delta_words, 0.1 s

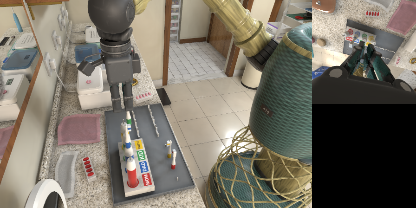R -83 350 427, 0 100 1, -24 -1 97, 10. Camera 1428, 1 63 77, 100 -1 0

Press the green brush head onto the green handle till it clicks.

R left 12 down 9 near 2 tipaway 0 close 10
